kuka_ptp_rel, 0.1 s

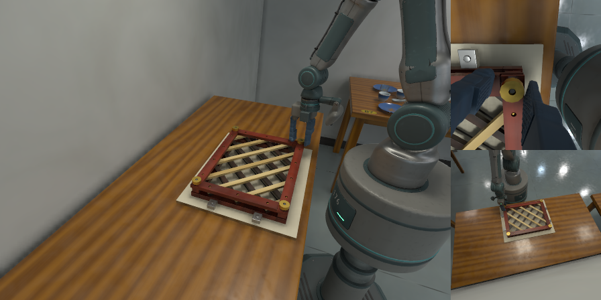R joints 49 16 142 -1 27 -99, 230 -229 75, -7 7 -100, -77 63 10, 41. Torso joints 202. Base. Camera 571 570 576, -3 -83 -56, -100 3 2

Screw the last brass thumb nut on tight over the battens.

PTP_REL {A1 -0.14, A2 -0.03, A3 0.12, A4 -2.16, A5 -0.45, A6 -9.17}
